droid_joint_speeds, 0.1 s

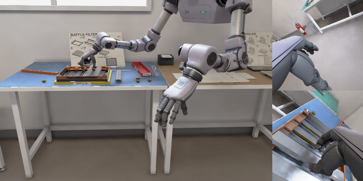R joints 14 22 86 3 -67 30, 547 -468 847, 0 0 -100, 87 -50 0, 40, tips 15 20 124, 23 75 125, 5 76 125, -11 40 66, -27 37 59. L joints 22 22 84 23 -70 -2, 594 424 885, 0 0 -100, -100 0 0, 96, tips 15 12 123, 26 -105 124, 5 -106 125, -16 -106 122, -40 -102 103. Torso joints 480. Base. Camera 1065 931 1225, -51 -79 -34, -84 54 1

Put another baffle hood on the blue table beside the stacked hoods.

[0.00, -0.04, -0.13, -0.04, 0.12, 0.00, 0.54, 0.000, 0.000, 0.000, 0.000, 0.000, 0.000, 0.000, 0.000, 0.000, 0.000, 0.000, 0.000, 0.000, 0.000, 0.000, 0.00, 0.00, 0.00, 0.00, 0.00, 0.00, 0.00, 0.000, 0.000, 0.000, 0.000, 0.000, 0.000, 0.000, 0.000, 0.000, 0.000, 0.000, 0.000, 0.000, 0.000, 0.000, 0.000, 0.000, 0.000, 0.00]
